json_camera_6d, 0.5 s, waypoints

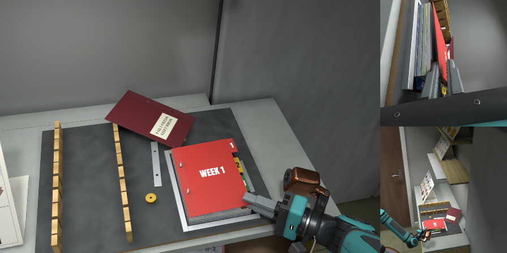R 133 169 848, -89 -29 35, -5 -70 -71, 11. Base. Camera 1572, 5 -70 -71
{"arm": {"position": [0.133, 0.169, 0.848], "rotation": [-0.455, 0.648, -0.611, -0.049, -0.703, -0.710], "gripper": 0.011}, "base": [0.000, 0.000, 0.000]}

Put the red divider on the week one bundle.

{"arm": {"position": [0.165, 0.181, 0.838], "rotation": [-0.455, 0.648, -0.611, -0.045, -0.702, -0.711], "gripper": 0.011}, "base": [0.000, 0.000, 0.000]}
